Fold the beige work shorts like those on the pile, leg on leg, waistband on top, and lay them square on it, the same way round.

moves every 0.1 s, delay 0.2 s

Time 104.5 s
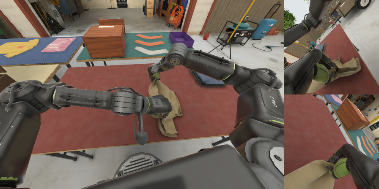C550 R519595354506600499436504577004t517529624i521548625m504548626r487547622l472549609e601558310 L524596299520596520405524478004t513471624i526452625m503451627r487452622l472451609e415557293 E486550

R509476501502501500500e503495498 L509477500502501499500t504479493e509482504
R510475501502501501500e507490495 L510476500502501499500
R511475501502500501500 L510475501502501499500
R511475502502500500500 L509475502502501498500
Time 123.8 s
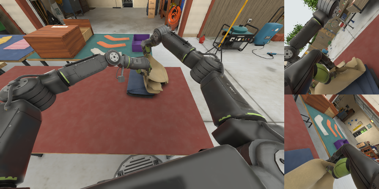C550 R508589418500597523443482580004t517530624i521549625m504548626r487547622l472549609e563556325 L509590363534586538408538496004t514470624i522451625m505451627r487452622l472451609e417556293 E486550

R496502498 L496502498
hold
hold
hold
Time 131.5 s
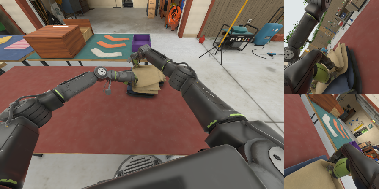C550 R488611418500597523443482580004t517530624i521549625m504548626r487547622l472549609e542565325 L489611363534586538408538495004t514470624i522451625m505451627r487452622l472451609e406572286 E486550

R494500498 L493500498
R495501498 L493500499
R495501497 L494501499
R496502497 L495502498
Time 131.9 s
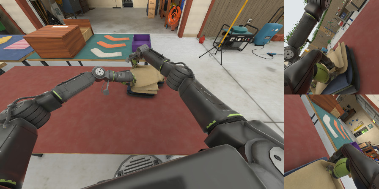C550 R485611418500597523443482580004t517530624i521549625m504548626r487547622l472549609e539564324 L486611363534586538408539495004t514470624i522451625m505451627r487452622l472451609e405572284 E486550

R498503497 L496503498e499499500
R498503497 L497503499
R499503498 L498502499
R499503498 L499502498
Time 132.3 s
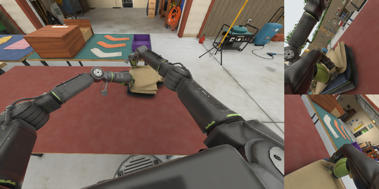C550 R484613418500597523443482580004t517530624i521549625m504548626r487547622l472549609e537565324 L484613363534586538408539495005t514470624i522451625m505451627r487452622l472451609e404573284 E486550

hold
L499500499t503476492i497515494m500509495
Lt504472489i497517492m500510494
Lt504468487i496519491m500511493
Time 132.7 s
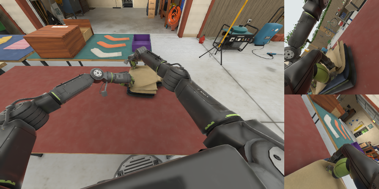C550 R483614418500597523443482580004t517530624i521550625m504548626r487547622l472549609e535565323 L484614363534586538408539495005t514470624i522451625m505451627r487452622l472451609e404573284 E486550

Lt505464484i495519490m499513493
Lt506460481i496522488m499513492
Lt507457478i497525486m499515491
hold
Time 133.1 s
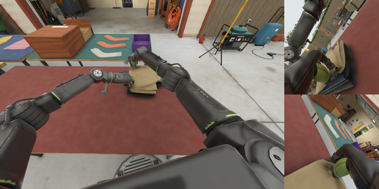C550 R483614418500597523443482580004t517531624i521550625m504548626r487547622l472549609e535565323 L483614363534586538408539495004t514470624i522452625m507451626r487452622l472451609e404573284 E486550

Rt503538481i497479489m501490493r500504500l499503501 Lt506463482i497521489m502510493r500498500l499497501
R500499498t500517494i500500498m500509499r499514502l497514503 L498499499t503484494i500499498m499492499r499487501l497486503
R499499499t499489500i500525501m500524500r499529501l499530502 L497499499t501511500i500475501m498470501r499471501l498473502
R499498499t498478501i500531500m500531500r499530500l501528500 L497499498t501523501i500469500m498471500r500471500l502468499
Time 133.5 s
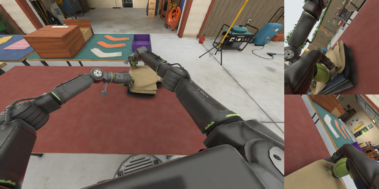C550 R483614418500597523443482580004t517531624i521550626m504549626r487547622l472550609e535565323 L483614363534586538408539495003t514469624i521451625m505451627r487451622l472450609e404573284 E486550

R499497499t498473501i498526499m500527499r501519499l503521497 L498498498t501529502i498474499m499479498r502482498l503477497
Rt499478499i499515498m500515498r502511498 L498497499t501517501i499485499m500489498r501490498
R501498499t500485498i500505499m500505499r501506499l501506498 L498497499t500505500i500494499l501496499
Rt500490498 Lt500499500i501498500
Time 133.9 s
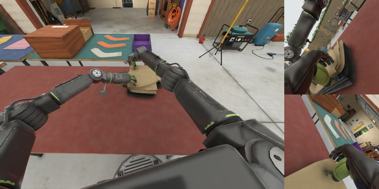C550 R483614419500597523443482580050t515515624i521579626m504580626r486579623l471581611e533564323 L482614363534586538408539495051t515487624i521421626m504421626r487420623l472417610e404573283 E486550

R500497498t500493499m500499500 L499497498t500498500
R501495498t500496500m500499500 L498496498
R501494498t500499501 L497494499i500501500
R501494498t500502501 L497494499
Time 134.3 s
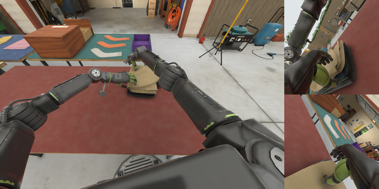C550 R482613419500597522443482580067t515503623i521585625m504585625r487585622l472587609e531563322 L481613363534586538408539495061t515492624i521415625m504415625r487416621l472413609e403573283 E486550

R501493498t500504501 L498494498
R501493498t500506501 L498494498
R501494498t500506500 L498494498
R500494497t500504500 L497494498
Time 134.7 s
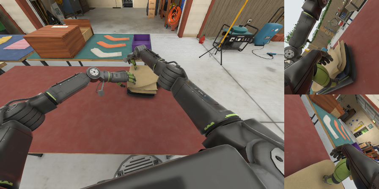C550 R482611420500597523443482580066t515503624i521584625m504584625r487585622l472587609e530562322 L480611363534586538408539495061t515491625i521416625m504415625r487416621l473413609e402572282 E486550

R501491497t500502500 L497492498500500501500
R502486497500501500500 L498487498499499501500
R503481496499501501500 L497482497498499501500
R504478495 L495478496498498501500
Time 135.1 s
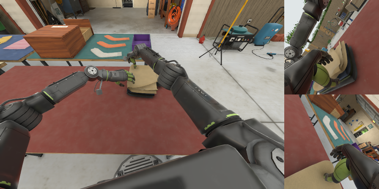C550 R482609420500597523443482580061t515509624i521584625m504584625r487585622l472587609e531561323 L479609362534586538408538495061t515491625i521416625m504415625r487416621l473413609e401570282 E486550

R505477493499501500500 L493477494498498501500
R506477492498501500500 L492477491497498502500e490480495
R508477490 L489478490497497502500e488479493
R509478489499501500500 L488479488497497502500
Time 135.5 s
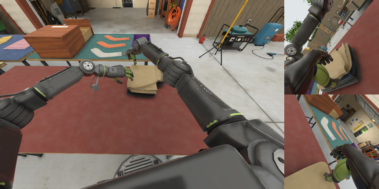C550 R483601419500598521444482581061t515509624i521584625m504584625r487585622l472587609e537559324 L476601361531588536407537492061t515491625i521416625m504415625r487416621l473413609e398565281 E486550

R511482489498501500500e519492503 L487482486497498501500
R510483488 L486484486497498501500
R510486489499501500500 L486489486498498501500
R510489489499501500500 L487491487498498501500
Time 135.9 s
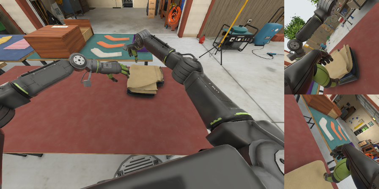C550 R487592415500598519445484582061t515509624i521584625m504584625r487585622l472587609e546556326 L471593356528590533407534487061t515491625i521416625m504415625r487416621l473413609e392557277 E486550

R508493492 L491494490498499501500
L496496495
hold
hold
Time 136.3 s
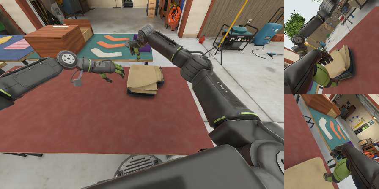C550 R490588411500598518446485583061t515509624i521584625m504584625r487585622l472587609e553555327 L465589351525592531407532483061t515491625i521416625m504415625r487416621l473413609e387554273 E486550

hold
hold
hold
L502499499
R502499499
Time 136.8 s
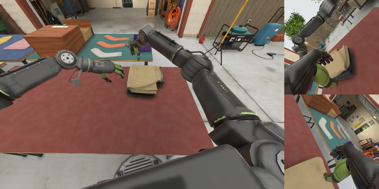C550 R490588411500598518446485583061t515509624i521584625m504584625r487585622l472587609e553555326 L465589351525592531407531483061t515491625i521416625m504415625r487416621l473413609e387554273 E486550

hold
hold
R500498498
R501498497t500495500i500506500m500506500r500506500l501502500 L500498498t500506500i500494500m500494500r500493500l500497500
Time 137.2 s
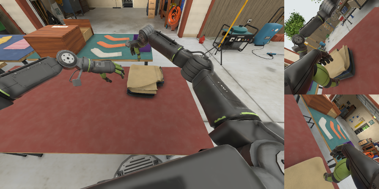C550 R491588411500598518446485583061t515509624i521584625m504584625r487585622l472587609e554555326 L465589351525592531407531483061t515491625i521416625m504415625r487416621l473413609e387554273 E486550

R506495493499501500500t500483500i500517500m500518500r500515499l500511497 L497497496500499501500t500517500i500482500m500482500r500481500l500488496
R511491489t500480499i500520499m500520500r500517500l500514495 L494494494499497501500t500520499i500480499m500480500r500479500l500487495
R515488485498501501500m500515500l500512494 L492493492497496501500l500487494
R518487482498501501500m500506500r500507500l500507496 L490492490497496501500
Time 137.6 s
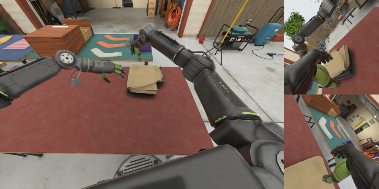C550 R492587409501599517447486584084t515498625i521597626m504596625r487595622l472594607e555555326 L464588350524592531407531482085t515503625i521403626m504403626r487402622l472405607e387553272 E486550

R520487480498502500500r500505500 L489491489497495501500
R522486479497502500500l499504498 L487490488497495501500e492488489
R525486476497502500500 L486490488496495501500e492486488
R527486474497502500500 L486489488496494502500e492488487
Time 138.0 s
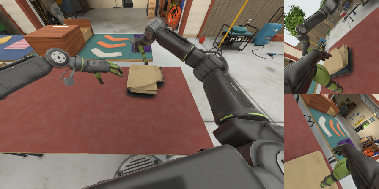C550 R500582402500599514449488585096t515488623i521606624m504606625r487606622l473601604e566554325 L460585346521594528408529474096t515512623i521395624m504394625r487393622l472396603e384550268 E486550

R529487473497502500500 L486489487496494502500e493491488
R531486472496502500500 L486489487496494502500e493490487
R532487471496502500500 L485488487496494501500
R532489471497502500500 L485489486496494501500
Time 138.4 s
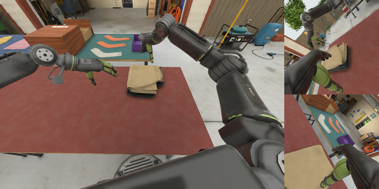C550 R511576391500599510451491587096t515488623i521606624m504606625r487607622l472605602e579553322 L453581341516596525410525465096t515512623i521395624m504394625r487393622l472396603e380545262 E486550

R533490470497503500500 L485489486496494502500
R533492470496503500500e532496482 L486489487496494502500
R533493471497502500500e530496479 L486490488496495501500
R531493472497501500500e528497479 L487490489496495501500
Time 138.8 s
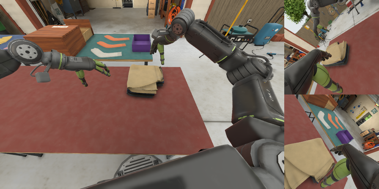C550 R525572379500600506455495589096t515488623i521606624m504606625r487607622l472605602e593552316 L446577336512597520413520455096t515512623i521395624m504394625r487393622l472396603e377541256 E486550

R529495474497501500500 L488492489496495502500
R527495476497502500500 L489491490497496502500
R525497478 L490493491497496501500
R521497482498501500500 L492494493498497500500
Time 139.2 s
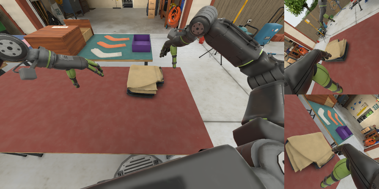C550 R538570367500600502457498590096t515488623i521606624m504606625r487607622l472605602e606551307 L440574332508598516416515448096t515512623i521395624m504394625r487393622l472396603e374539251 E486550

R512498489 L496496496499498500500
L499498498
hold
hold
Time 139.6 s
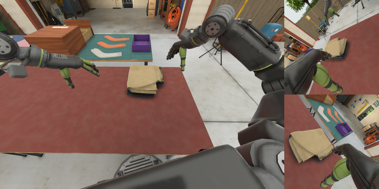C550 R545569361500600500458500591096t515488623i521606624m504606625r487607622l472605602e613551300 L438571330508599514418514444096t515512623i521395624m504394625r487393622l472396603e373538248 E486550

hold
hold
hold
hold
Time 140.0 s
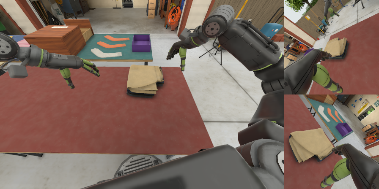C550 R545569361500600500458500591096t515488623i521606624m504606625r487607622l472605602e613551300 L438572329507599513418514444096t515512623i521395624m504394625r487393622l472396603e374538248 E486550

hold
hold
hold
hold
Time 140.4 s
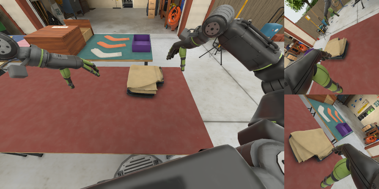C550 R545569361500600500458500591096t515488623i521606624m504606625r487607622l472605602e613551300 L438572329507599513418514444096t515512623i521395624m504394625r487393622l472396603e373538248 E486550

hold
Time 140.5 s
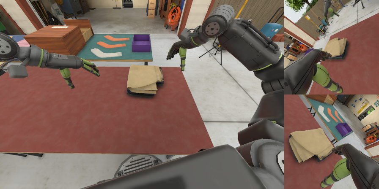C550 R545569361500600500458500591096t515488623i521606624m504606625r487607622l472605602e613551300 L438572329507599513418514444096t515512623i521395624m504394625r487393622l472396603e373538248 E486550

hold
hold
hold
hold
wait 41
done
